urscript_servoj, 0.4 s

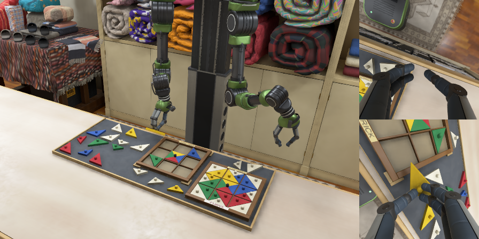R joints -29 -12 124 12 -112 47, 396 -67 988, 54 -3 -84, 81 -28 52, 3, tips 0 -11 146, 12 13 147, -12 6 146. L joints 48 0 120 -33 -95 -132, 299 551 1038, 0 0 -100, -28 96 0, 20, tips 0 19 146, 12 -18 146, -12 -18 146. Torso joints 753. Base. Camera 1616 678 1809, -79 -40 -48, -46 89 3
servoj([-0.5058, -0.2177, 2.1593, 0.2050, -1.9517, 0.8242]) # right
rq_move(249) # right
set_thumb([0.000, -0.011, 0.146]) # right
set_index([0.012, 0.013, 0.147]) # right
set_middle([-0.012, 0.006, 0.146]) # right
servoj([0.8335, -0.0024, 2.0941, -0.5843, -1.6582, -2.2992]) # left
rq_move(215) # left
set_thumb([0.000, 0.019, 0.146]) # left
set_index([0.012, -0.018, 0.146]) # left
set_middle([-0.012, -0.018, 0.146]) # left
set_torso([0.753])
set_base([0.000, 0.000, 0.0000])

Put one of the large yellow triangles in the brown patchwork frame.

servoj([-0.4698, -0.2083, 2.1293, 0.0184, -1.9497, -0.1069]) # right
rq_move(255) # right
set_thumb([0.000, -0.005, 0.144]) # right
set_index([0.012, 0.007, 0.145]) # right
set_middle([-0.012, 0.005, 0.146]) # right
servoj([0.8328, -0.0018, 2.0930, -0.5846, -1.6582, -2.2985]) # left
rq_move(214) # left
set_thumb([0.000, 0.018, 0.145]) # left
set_index([0.012, -0.019, 0.146]) # left
set_middle([-0.012, -0.019, 0.146]) # left
